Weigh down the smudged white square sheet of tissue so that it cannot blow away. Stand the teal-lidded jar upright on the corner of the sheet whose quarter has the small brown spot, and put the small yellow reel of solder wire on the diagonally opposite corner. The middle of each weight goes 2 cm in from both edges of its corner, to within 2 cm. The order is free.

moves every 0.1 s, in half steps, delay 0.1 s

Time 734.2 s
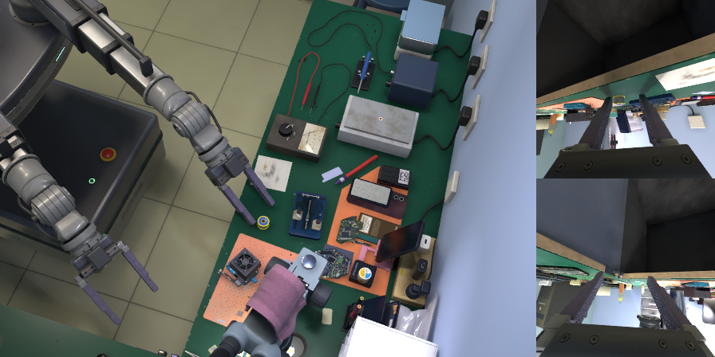C561 R447787332558557442571500571080e393751386 L507789383559561446567500574049e453751435

L500500500500500500468
hold
L500498502
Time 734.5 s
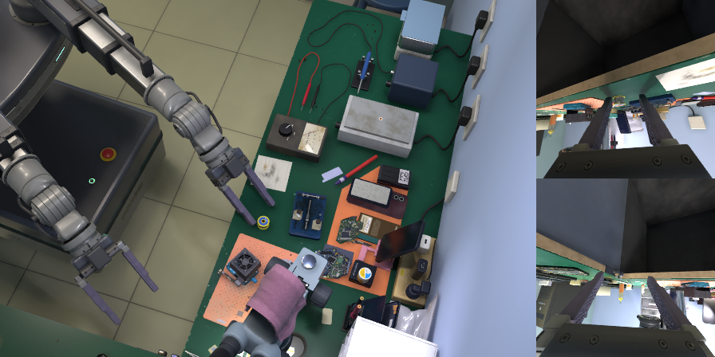C561 R447787332558557442571500571080e393751386 L507790383559561447567500574049e453751435

hold
hold
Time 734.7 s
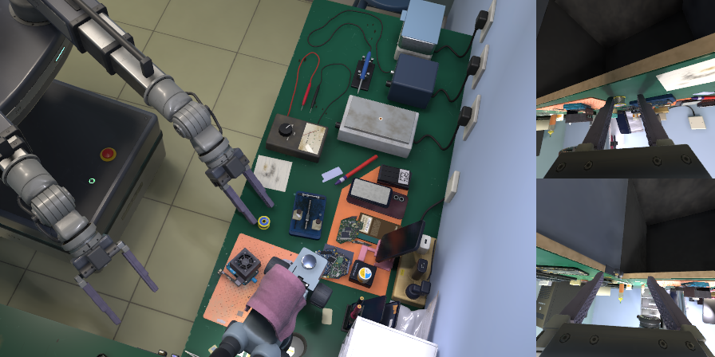C561 R447787332558557442571500571080e393751386 L507789383559561447567500574033e453751435

L500498500
hold
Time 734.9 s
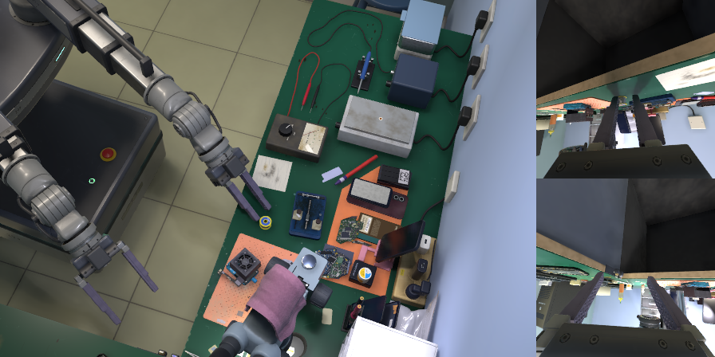C561 R447787332558557442571500571080e393751386 L507789383559561446567500574017e453751435

hold
hold
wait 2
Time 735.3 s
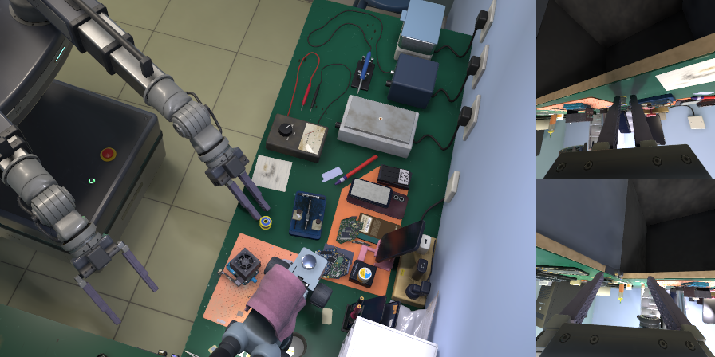C561 R447787332558557442571500571080e393751386 L507789383559561446567500574017e453751435

hold
hold
hold
L500498500500500500532
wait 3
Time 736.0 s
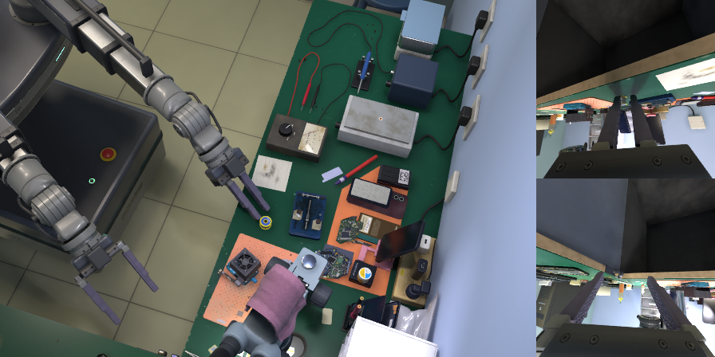C561 R447787332558557442571500571080e393751386 L507789383559561446567500574026e453751435

hold
L500498500
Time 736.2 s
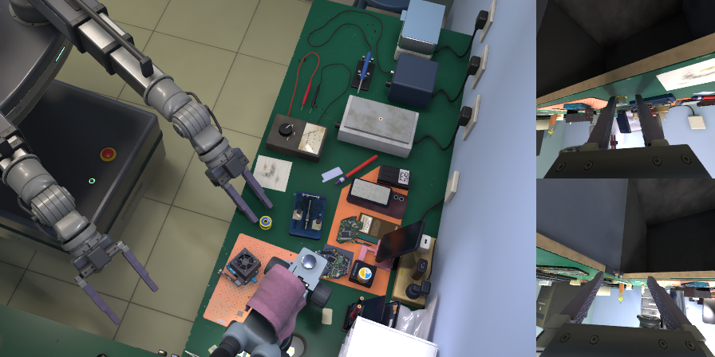C561 R447787332558557442571500571080e393751386 L507789383559561446567500574044e453751435

hold
hold
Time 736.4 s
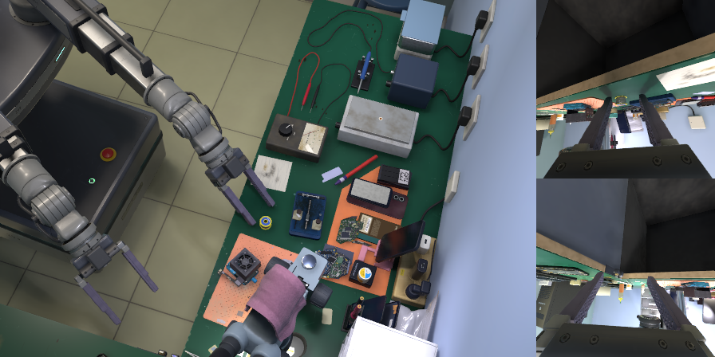C561 R447787332558557442571500571080e393751386 L507789383559561446567500574049e453751435

L502498494
L507498480
L513500471
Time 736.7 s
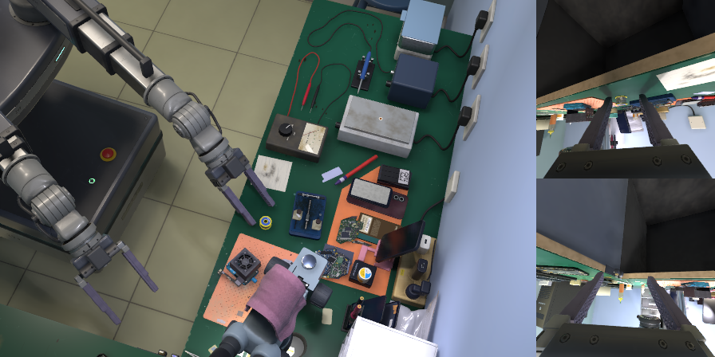C561 R447787332558557442571500571080e393751386 L507789382559561446567500574049e453751433

L517500471
L513500481
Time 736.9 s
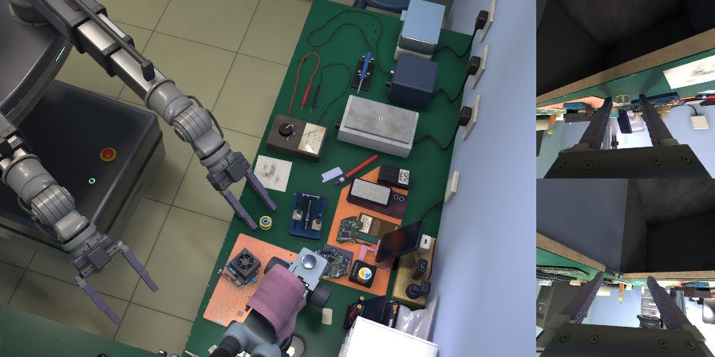C561 R447787332558557442571500571080e393751386 L509790379559561447567500574049e455751430

L508498492
hold
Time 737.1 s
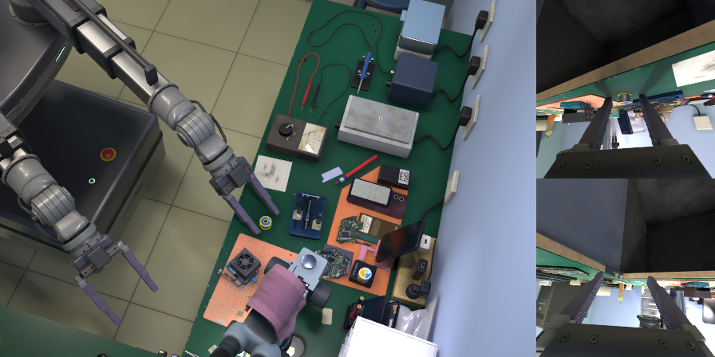C561 R447787332558557442571500571080e393751386 L510790378559561447567500574049e456751429

L500498500500500500468
hold
hold
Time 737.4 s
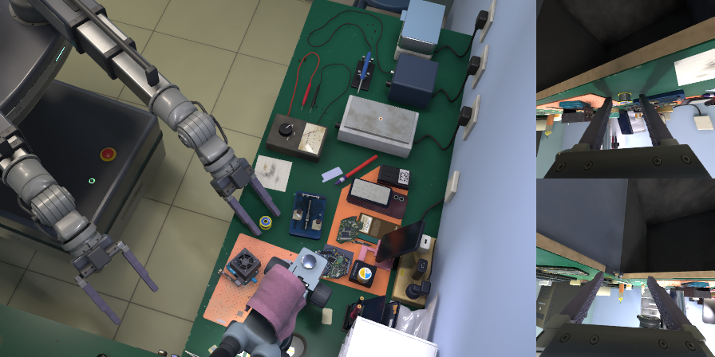C561 R447787332558557442571500571080e393751386 L510790377559561447567500574049e456751429

L500498502
hold
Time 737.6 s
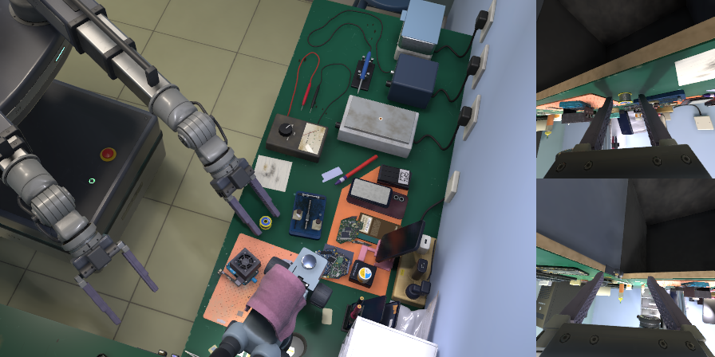C561 R447787332558557442571500571080e393751386 L510790377559561447567500574038e456751429

hold
hold
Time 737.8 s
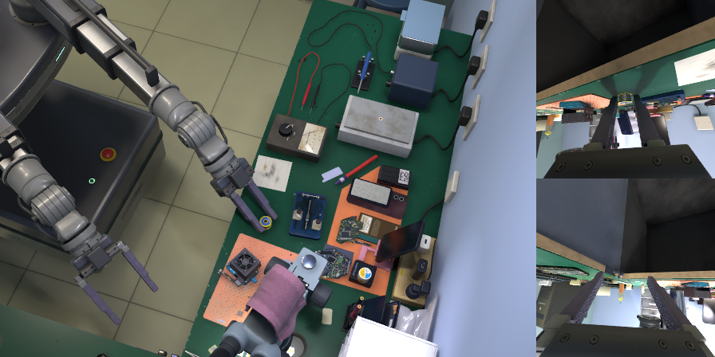C561 R447787332558557442571500571080e393751386 L510790377559561447567500574025e456751429

hold
hold
L500498502500500500492
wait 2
L500498500
